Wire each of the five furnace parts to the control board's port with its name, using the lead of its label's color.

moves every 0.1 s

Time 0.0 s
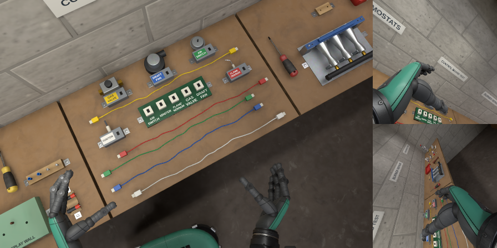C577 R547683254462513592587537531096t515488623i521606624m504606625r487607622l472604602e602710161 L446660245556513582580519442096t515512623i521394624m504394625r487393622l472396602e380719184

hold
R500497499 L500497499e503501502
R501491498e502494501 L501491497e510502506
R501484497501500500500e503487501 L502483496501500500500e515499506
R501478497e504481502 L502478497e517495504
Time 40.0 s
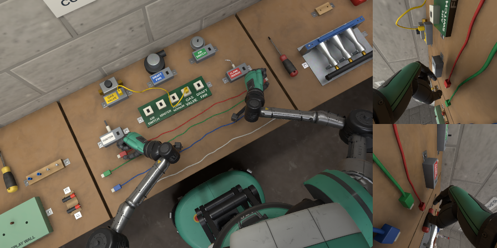C577 R574759349570560538452499588017t515524624i515569625m507544574r490540566l479539559e634714291 L441760278430560462548500412017t515475624i515430626m506457574r490460566l478461559e442719204

R501513500 L499514498
R501516500 L499516498
R500514500t500502500i500498500 L500514500t500498500i500504500
R500512500t500504500i500495500 L500512500t500496500i500506500
R500508500t500504500 L500508500i500506499
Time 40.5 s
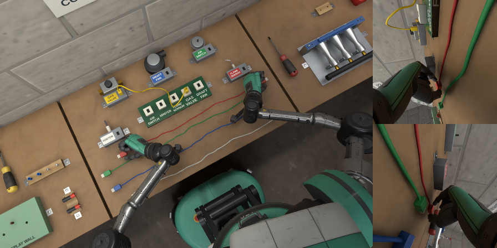C577 R574766349570560538452500588013t515527624i515566625m507544574r490540566l479539559e633716290 L441767278430560462547500412012t515473624i515435626m506457574r490460566l478461559e443721203

R500504499t500504500i500495500 L500504500t500496500i500506499
Rt500504500i500495500 Lt500496500i500505500
Ri500495500
Rt500503500i501495500 Lt500496500i500504500
Rt500501500i500497499 Lt501497499i501504498
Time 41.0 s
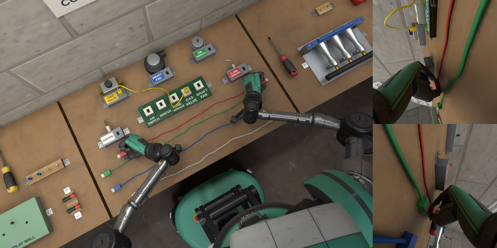C577 R574767349570561538452500588007t515530624i516561626m507544574r490540566l479539559e633717289 L441768278430560462547500412006t515469625i515439626m506457574r490460566l478461559e444721203

Rt501507498i501493497m500500499r500500498l500500499 Lt501491497i502509496m500500497r500500498l501500498
Rt501512496i502488495m500500497r500500497l500500497 Lt501487496i502513495r500500497
Rt501514496i502487496r500500497 Lm500500497l501500497
Rm500500497r500500497l501500497 Lm500500497r500500497
Rm500500497r500500497 Lt502487496m500500497r500500497l501500497
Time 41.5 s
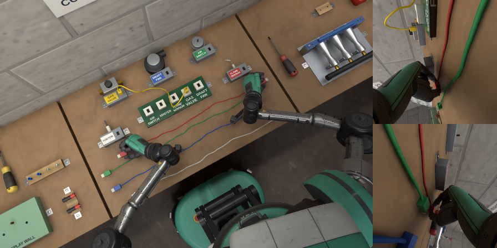C577 R574767349570561538452500588005t515531624i516559625m507544570r490540562l479539556e633717289 L441768278430560462547500412005t515469624i516441625m507456570r490460562l479461556e444721203

R500498500t501514496i502487495m500500497r500500497l501501498 L500498500t502486496i502512496m500500497r500500497
R500489500t502514496i502486495m500500497r500500497l500500498 L501490500
R500478500 L501478501i502513496m500500497r500500497l500500498
R499466501501501500500t502515495m500500497r500501497l500500498 L504465504501500501500
R497457502502500502500e503486506 L507457508503500501500e496487510
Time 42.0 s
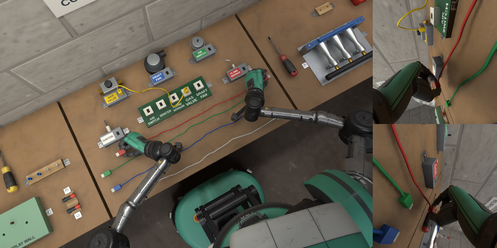C577 R573756349570560538453499588005t515531624i516559625m507544566r490540558l479540553e634714290 L442757279429560463547501412005t515468624i516440625m507456566r491460558l479461553e443719204

R496454504502500507500m500500497l500501498e508482505 L512455514507500498500m500500497r499499499l500499499
R496456505501500513500 L516457518510501494500
R496463506499499516500m500501498r499501499l500501499 L518464521513501491500
R496470507499498518500 L518470522514501489500m500499499r500499499l500499499
R496476507498498518500 L518477521514502488500
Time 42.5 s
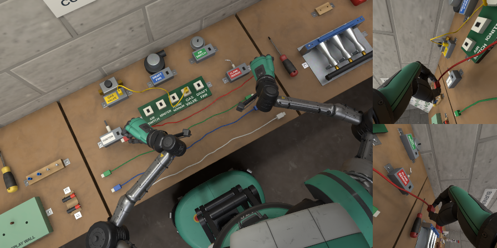C577 R571737352551576540453487587006t515532624i516559625m507545563r490541557l478541551e640705291 L451738290439576479547513413005t515468624i516440625m507456563r490459557l479459552e443715210

R496481507497498518500r500502499l500501500 L518482521514503488500
R496485507497497518500 L517486521513503487500r500498499l500499499
R498488507496497518500 L517488521513504487500
R498491507495496518500 L516491521512504487500
R498493508494496517500 L516493521511504486500e502502501
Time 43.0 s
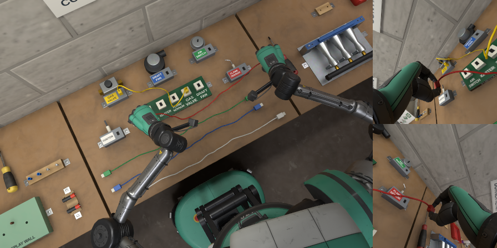C577 R568731356521591535453478586006t515532624i516559625m507545563r490543556l478542551e648698287 L461732302458591502546522414005t515468624i516440625m507455563r490457556l478458551e445717213

R499495508494496517500 L515496520510504485500
R499497508493496517500 L514498520510504485500
R499499509492495516500 L513500519509505484500
R499501509491495515500 L513500518508505484500
R499503508490496515500 L512503518507504483500
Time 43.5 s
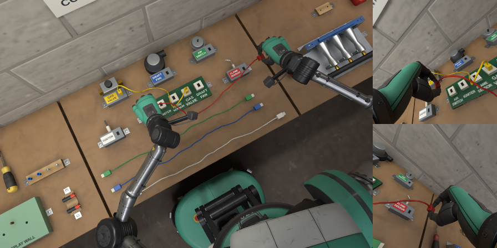C577 R566731360491597521453477585006t515532624i516559625m507545563r490543556l478542551e654692283 L470732314487597519546523414005t515468624i516440625m507455563r490457556l478458551e448720213

R499505508489496515500 L511505518507504483500
R500506508488497514500 L510507516506504483500
R500508508488497513500 L510508515505504482500
R499510507488497513500 L509511514504503482500
R499512507487498513500 L507513513503502482500
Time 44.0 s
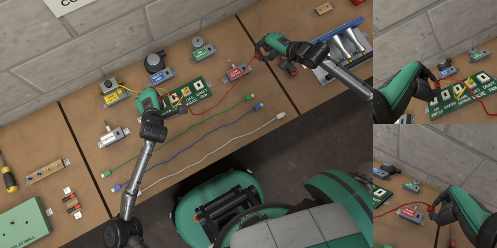C577 R564735363466594498453485587006t515532624i516559625m507545563r490543556l478542551e653693283 L477737322520594527547515413005t515468624i516440625m507455563r490457556l478458551e451725212

R499515506486498512500 L507514512503502482500
R498517505486498512500 L507517511503502482500
R496519503487499511500 L507519511502501483500
R495520501488499510500 L508520510501501484500e507508499
R492521499491500506500 L510521509500501489500e507506501
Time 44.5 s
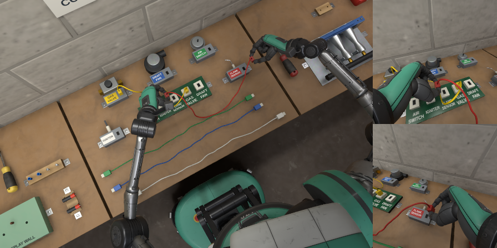C577 R562744364449582475452497588006t515532624i516559625m507545563r490543556l478542551e648701286 L482746329549582529547503412005t515468624i516440625m507455563r490457556l478458551e455730211

R490521496494500503500 L512521508499500493500
R490517495497500501500 L512517507
R492513495498500500500 L510512506
R495506497 L506506503500500500500
hold
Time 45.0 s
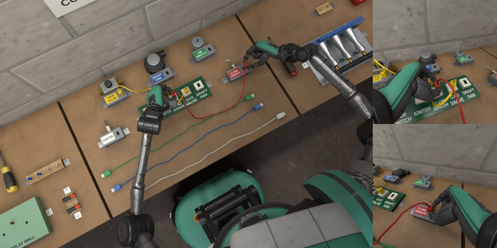C577 R557751362448580471452500588006t515532624i516559625m507545563r490543556l478542551e645706287 L487753332552580528547500412005t515468624i516440625m507455563r490457556l478458551e459732213

hold
hold
R495500497
R490500495
R487500493
R485499492e498498503
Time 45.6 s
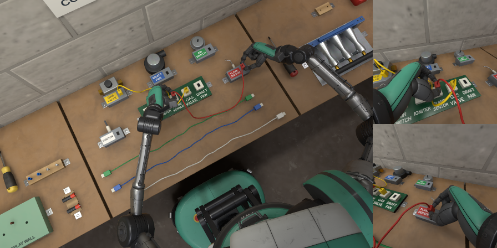C577 R554751360448580471452500588006t515532624i516559625m507545563r490543556l478542551e644707287 L487753332552581528547500412005t515468624i516440625m507455563r490457556l478458551e459732213

R483500491
R483500491
R483502491 L500500500
R484502492
R484503492
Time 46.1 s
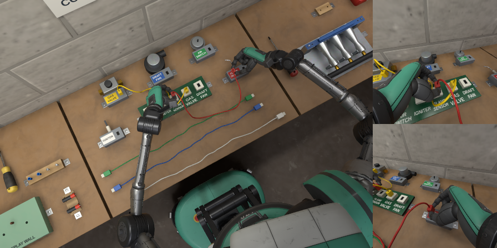C577 R545752356448580471452500588006t515532624i516559625m507545563r490543556l478542551e642707288 L487753332552581528547500412005t515468624i516440625m507455563r490457556l478458551e459732213

R485504492
R488506493
R491508495
R495509497
R498508499
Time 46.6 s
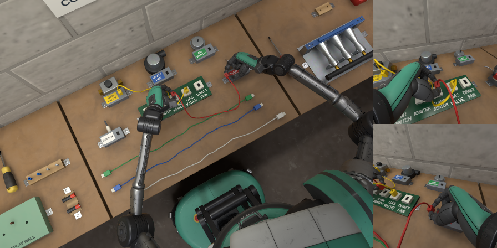C577 R539755353448580471452500588006t515532624i516559625m507545563r490543556l478542551e640710289 L487753332552581528547500412005t515468624i516440625m507455563r490457556l478458551e459732213

R503504501
R506500503
R508498504
R507499503
R506499503
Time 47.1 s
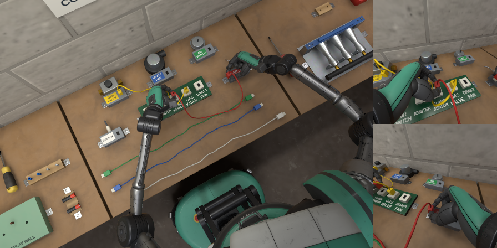C577 R542756354448580471452500588006t516532624i516559625m507545563r490543556l478542551e640710288 L487753332552581528547500412005t515468624i516440625m507455563r490457556l478458551e459732213

R505499503
hold
R502499500
R501495500
R503490501
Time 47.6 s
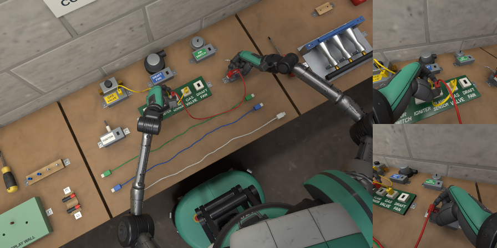C577 R543755355448580471452500588006t516532624i516559625m507545563r490543556l478542551e641709288 L487753332552581528547500412005t515468624i516440625m507455563r490457556l478458551e459732213

R508491504
R513495507
R516498508
R517498509
R517499509
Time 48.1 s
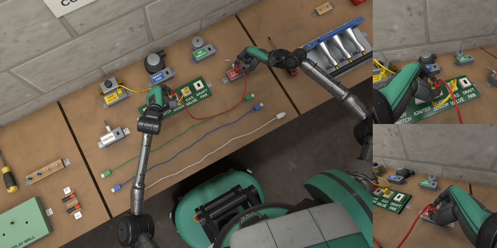C577 R550753358448580471452500588006t515532624i516559625m507545563r490543556l478542551e643707287 L487753332552581528547500412005t515468624i516440625m507455563r490457556l478458551e459732213

R516499508
R514499507
R512500506
R510500505
R508500504
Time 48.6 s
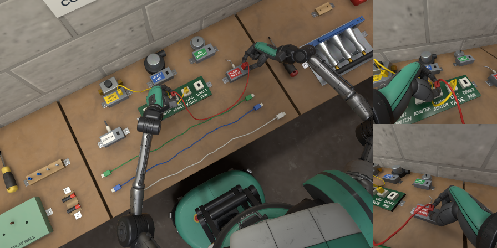C577 R557753362448580471452500588006t515532624i516559625m507545563r490543556l478542551e644707287 L487753332552581528547500412005t515468624i516440625m507455563r490457556l478458551e459732213

R504500502
hold
R500499500
hold
hold
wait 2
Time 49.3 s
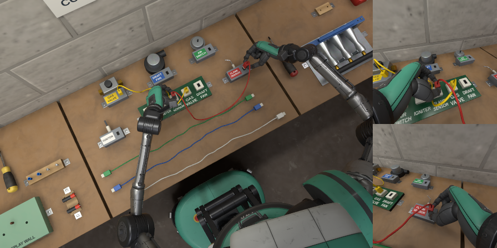C577 R558753363448580471452500588006t515532624i516559625m507545563r490543556l478542551e644707287 L487753332552581528547500412005t515468624i516440625m507455563r490457556l478458551e459732213

hold
hold
hold
hold
hold
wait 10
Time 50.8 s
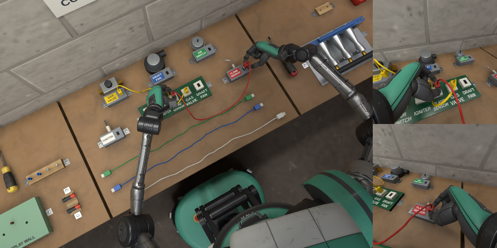C577 R558753363448580471452500588006t515532624i516559625m507545563r490543556l478542551e644707287 L487753332552581528547500412005t515468624i516440625m507455563r490457556l478458551e459732213

hold
hold
hold
hold
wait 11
Rt501514496
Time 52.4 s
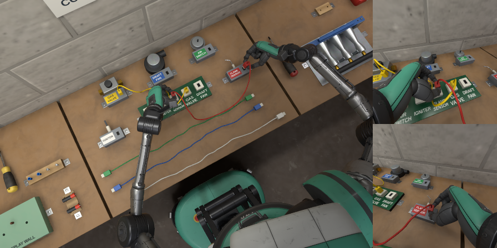C577 R558753363448580471452500588006t515532624i516559625m507545563r490543556l478542551e644707287 L487753332552581528547500412005t515468624i516440625m507455563r490457556l478458551e459732213

R500500500500500498500
R499501499501500495500 L500501499
R498502499501501494500 L500503498500499499500
R498502499501501494500 L500503498
R499501500501501495500 L500502499
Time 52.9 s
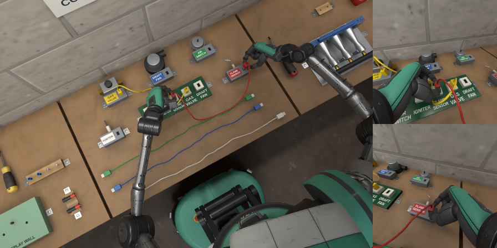C577 R558754363455585473453503588006t515532624i516559625m507545563r490543556l478542551e644706288 L487754331553580529548500412005t515468624i516440625m507455563r490457556l478458551e460733213

R500500500
hold
hold
hold
hold
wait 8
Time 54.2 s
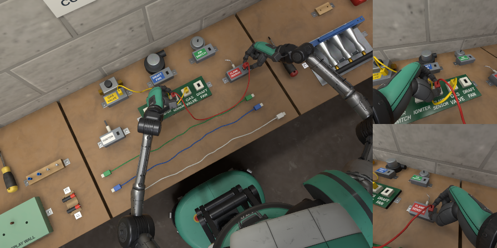C577 R558754363456586473453503588006t515532624i516559625m507545563r490543556l478542551e644706288 L487754331553580528548500412005t515468624i516440625m507455563r490457556l478458551e460733213

hold
hold
hold
hold
hold
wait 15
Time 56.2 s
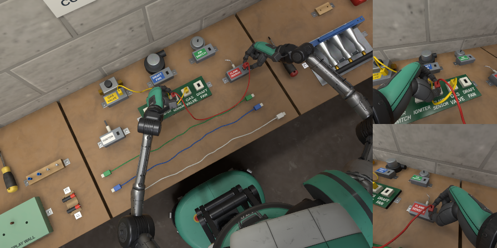C577 R558754363456586473453503588006t515532624i516559625m507545563r490543556l478542551e644706288 L487754331553580528548500412005t515468624i516440625m507455563r490457556l478458551e460733213

hold
hold
R499499500498500499500 L500499500500499500500
R499499500496500498500e495498505
R499500500496500498500 L500500499499499499500
R499501500497500499500 L500501499
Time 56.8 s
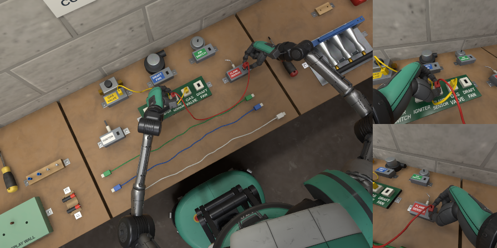C577 R557754363458585469454509588006t515532624i516559625m507545563r490543556l478542551e642705289 L487754331553580529549499413005t515468624i516440625m507455563r490457556l478458551e460733213

R500503499 L500502500
R501503500 L500502500
R501503500 L500503500
R500504500 L500505500
R500505500 L500506500
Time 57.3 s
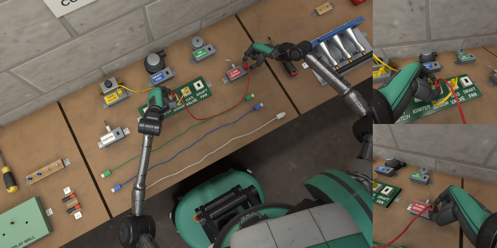C577 R557756363458585469454509588006t515531624i516559625m507545563r490543556l478542551e641706289 L487756331553580529549499413005t515468624i516441625m507455563r490457556l478458551e460733213

R500506500 L500506499
R500507500 L500507499
R499508500 L500508500
L500508500
hold
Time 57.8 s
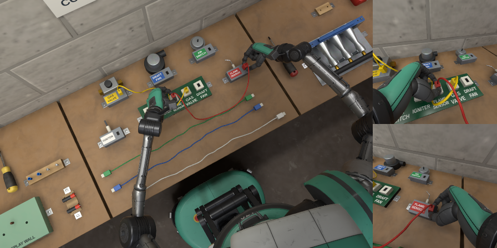C577 R557757363457585469454509588006t516531624i516559625m507545563r490543556l478542551e641707289 L487757331553580529549499413005t516468624i516441625m507455563r490457556l478458551e461734212

hold
hold
hold
hold
R499506499500498499500t501524491i504477490r500500501
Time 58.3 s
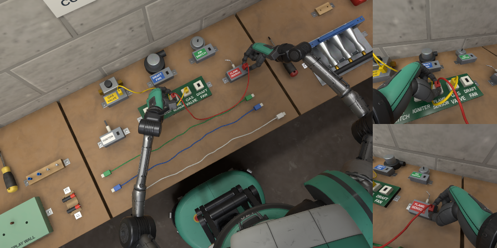C577 R557757363457585469453509588006t516532624i516559625m507545563r490543556l478542551e641707289 L486757331553580529549499413005t516468624i516441625m507455563r490457556l478458551e461734212

R499508499501497500500t503536483i507466481
R499510498501497501500t504537482i507465480
R498511498501497500500t503538481i505464479r500500499
hold
hold
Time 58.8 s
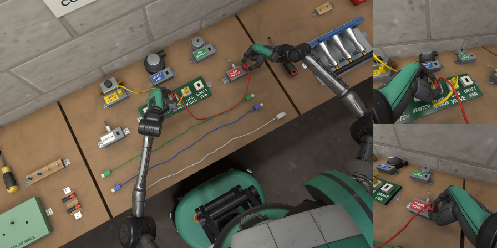C577 R557759363458585469450506586004t516532624i516558625m507545563r490543556l478542551e640708289 L487757331553580529549499413005t516468624i516440625m507455563r490457556l478458551e461734212

R499508499499499500500
hold
hold
R499505499t502529488i505472486 L500504500t500490497i502511496
R499503499t500510497i501490497 L500502500t500497499i501504499
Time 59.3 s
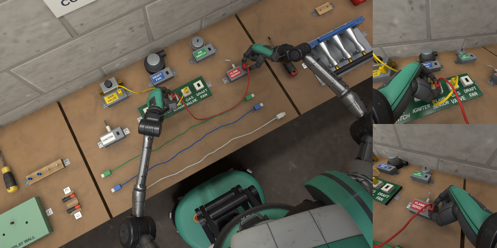C577 R557759363457585469450506586005t516532624i516559625m507545563r490543556l478542551e640708289 L487757331553580529549499413005t516468624i516440625m507455563r490457556l478458551e461734212

R499502499t500499500i500501500 L500501500t500501500i500499500
R500501499t500499500i500501500 Lt500501500
Rt500499500i500502500 L500500500500500501500t500501500i499498500
Rt500498500i500502500 L500498500499500502500t500502500i499498500
Rt500496500i500504500m500500502r500499501l500499501 L501493501497500505500t500503500i499497500
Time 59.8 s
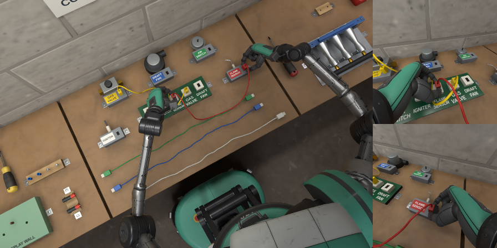C577 R557759363458585468449507586010t516529624i516562625m507545563r490543556l478542551e640708289 L486757331551581528549499413010t516471624i515437625m507455563r490457556l478458551e460734212

Ri499505500m500501504r500498504l500500503 L502488501495500509500i500498500
Rt499498500m499499506l500499504 L503486502494501512500t500501500i500497500m500499503r500502503l500501501
Rm499499503r500499507l501498506 L503488502494501513500t499497500i500503500m499501511r500503510l501503509
Rm500498505 L503491501494501512500t499495500i500504500
Ri500501500m500499505r500500504l500500502 L502494501495500510500i500505500
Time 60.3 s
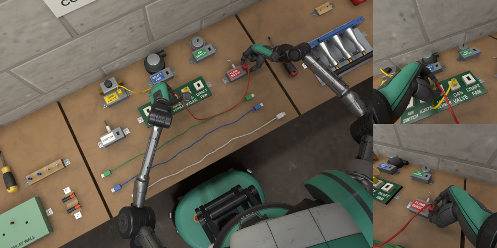C577 R557759363458585468449507586014t515526624i515566625m507543570r490540564l478540558e641708289 L487751331533593518548500412007t515469624i515438625m506456573r490460565l479461559e460729220

Rt500501500m500500505r500500502l500500502 L501497501497500506500t500496500i501505500
Rr500500502 Lt500497500i501505500m500500501
Ri499501500 Lt500497500i501505500
Rl501499501 Lt500497500i501505500
Lt500496500i500505500
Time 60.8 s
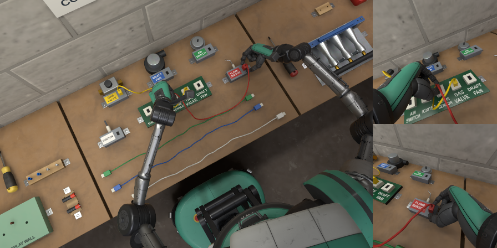C577 R557759363458585468449507586013t515527624i515567625m506544574r490540566l479539560e641708289 L487751331530594517548500412000t515465624i517445626m506456574r490460566l479461559e461727222

Lt500496500i500505499
R500500500 Lt500496500i501505499
Lt500496500i501505499
Lt500495500
Lt499494499i500506498
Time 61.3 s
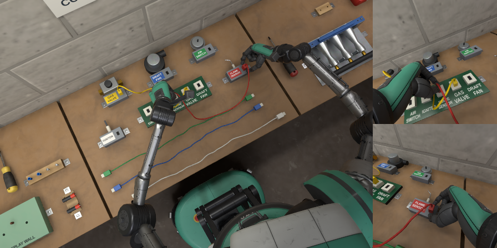C577 R557759363458585468449507586014t515527624i515567625m506544574r490540566l479539560e640708289 L487751331530594517548500412000t515462625i517447626m506456574r490460566l479461559e461727222

L500502500t499497499i500504499
L500503500t501490497i502511497m500500499r500499499l500500499
Lt501484494i503517493m500500497r500500497l500500497
L500504499t502480492i504520491l501500497
Ri500500501 L500507499i503519492m500500497r500500497
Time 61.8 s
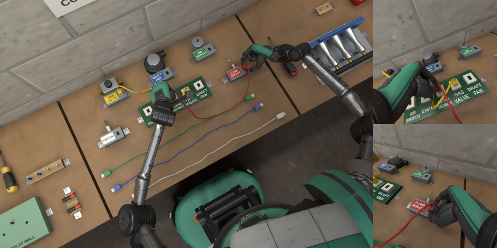C577 R557759363458585468449507586014t515527624i515567625m506544574r490540566l479539560e640708289 L487751331530594517548500412000t515460624i517450625m506456572r490460563l479461557e461727222

L500509499m500500497r500500497l501499497
Ri500499500 L499512499m500500497r500500497
Ri500499500 L499515500m500500497r500500497l500500498
L499517500t501481493m500500497r500500497l500500498
L499517499m500500497l500500498
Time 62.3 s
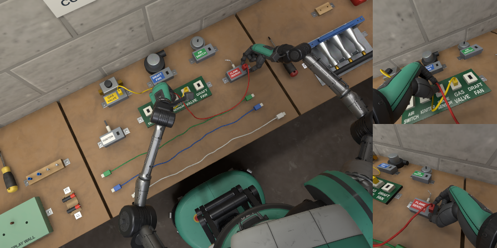C577 R557759362458585468449507586013t515527624i515567626m506544574r490540566l479539560e640708289 L487753332530594518548501412000t516461624i518451625m506456567r491460559l479460553e461728221

Ri500500499 L499519499m500500497r500499498l500499498
L499522499m500500497
Lm500499498l500499499
L499522499m500499498r499499499l500499499
hold
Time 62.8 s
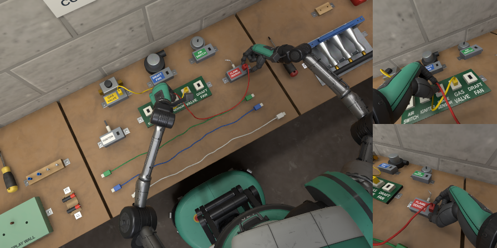C577 R558758362458585469449507586013t515527624i515566625m506544574r490540566l479539560e640708289 L487753331531593519548502412000t516461624i518451625m506455563r490459557l478459551e461729221

Lr499499499
Rt500501500i500499500 L499521499t501482493l500499500
Rt500504500i500497500r500500499l500500499 L499514500t500488496i501509496m500501503r500500501l500500501
Rt500501500i500500501r500499500 L500507500t499501499i499495500m500501506r500501506l501502505
R499500502t500505499i500496499r500500499 L500503500t499510500i498484501m500501510e498497501
R500497501t500498500i500501500r500500501 L500500500t499513500i497483500m500500509l501502506
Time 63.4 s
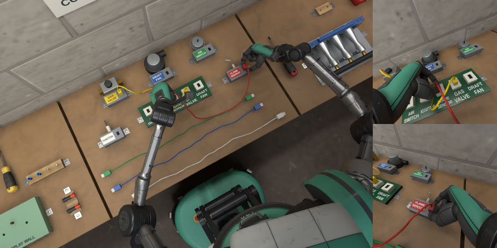C577 R557759363458585468449507586008t515530624i515564625m506544574r490540566l479539559e641708289 L487754331530594516548500412001t516466624i516442626m506457571r490460562l479461556e461728221

R504490503 L497491498t499513501i498486500m500500505r500500502
R508481506501500500500l500500501 L494479496501500500500t500505500i499495500m500500502r500500502l500500503
R511470507505500499500 L490471492503500502500r500500502
R512464506508500498500t500496500i500504500 L488469490505500503500t500501500i500498500r500500502
R511467503512501496500r500500499 L488473488507500504500t500502500r500500502
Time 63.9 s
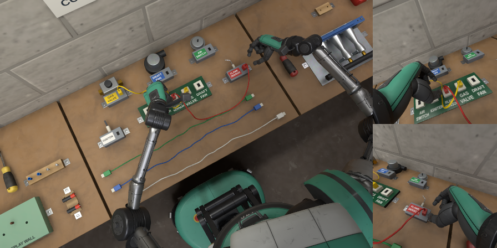C577 R563745366460588476450501586015t515526624i515567625m506544574r490540567l479539560e644703289 L482741328527594522548506413014t515474624i515432625m506456574r490460565l479461559e457726219

R507473499515501493500 L488480487508500504500
R503478496516501492500 L489486486508500505500
R501481494516502492500 L488489485508500507500
R500485491516502492500 L488490483506499509500
R499488489516502492500 L488492482504498511500
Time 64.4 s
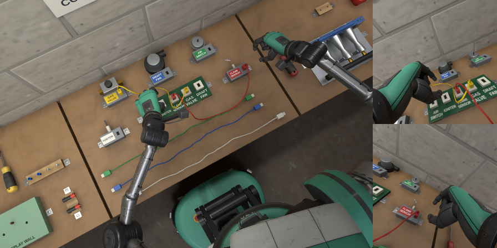C577 R565735364473596505451482586017t515524624i516569625m506544574r490540566l479539560e652694284 L476734321515593535547524415016t515475624i515431625m506456574r490460566l479461559e451726209

R498490487516503491500 L487493480503497513500
R497491486516504491500 L485495478502497514500e487495482
R496493484515505491500 L483495476501496515500
R495495483514505490500 L482496475500495515500
R494496483514506489500 L481498473498494514500
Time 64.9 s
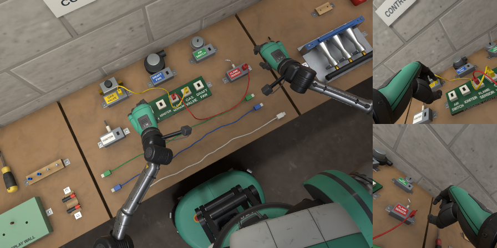C577 R563731357492594534454466582017t515524624i516569625m506544574r490540566l479539560e656690281 L466732308487592537545539419016t515475624i515431625m506456574r490460566l479461559e445724199

R494498482513506488500 L480499471497494515500
R493500481511507487500e489515509 L478500470495494515500
R493501481510507486500e483520512 L477502469493493514500
R493503481509507485500 L476504469491492514500
R493506480506507484500 L476506469489492513500
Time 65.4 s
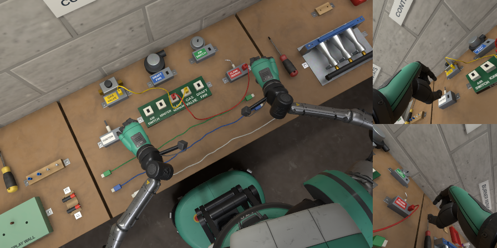C577 R561731348519584551456461581017t515524624i516569625m506544574r490540566l479539560e649699285 L453732291459588523544541420016t515475624i515431625m506456574r490460566l479461559e440720189

R494507482504507484500 L477507470487493512500
R494509483502506484500 L478509471486493511500e493489490
R495511485500505483500 L478511473485494510500
R496513486499505483500 L478511475484494509500
R496514487498504484500 L479514476483495508500
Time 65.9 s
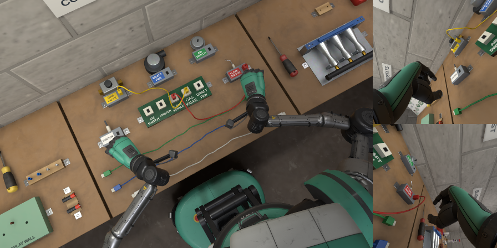C577 R560737339548573549454473585017t515524624i516569625m506544574r490540566l479539560e635711291 L440738275442581495547528416016t515475624i515431625m506456574r490460566l479461559e437715184

R497516488497503484500 L480515477483496508500
R497518489496502484500 L482518478483497507500
R498520489496502485500 L483520480484497507500
R499523491495501488500 L484523482484498507500
R499525492494500490500 L486525484485499506500
